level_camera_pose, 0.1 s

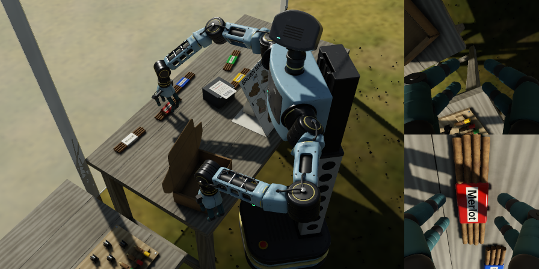R -248 1464 1511, 0 100 0, -83 1 57, 66, tips 18 -41 131, 19 41 131, -19 41 131, -19 -40 131. L -41 1305 803, 0 100 0, 46 0 -89, 30, tips 19 23 131, 19 -23 131, -19 -23 131, -19 23 131. Base. Camera 1495, -4 75 67, 100 6 0
R438866628500600500417501557066t500500500i500500500m500500500r500500500 L490826451500600500546500411030t500500500i500500500m500500500r500500500 B500500500

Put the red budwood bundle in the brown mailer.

R438870628500600499418500557066 Lt500501500i500500501m500499500r500500499
